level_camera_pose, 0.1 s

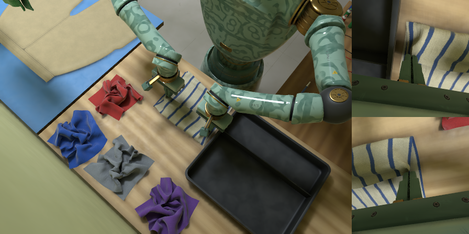R -14 895 500, 2 100 0, -76 2 65, 2. L 135 896 367, 1 100 -1, -76 1 65, 2. Base. Camera 933, 1 91 41, 100 -1 0
R497724375502600500424502565002 L534724342501600499424501565002 B500500500

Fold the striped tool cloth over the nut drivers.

R497724375502600500424502565001 L534724342501600499424501565000
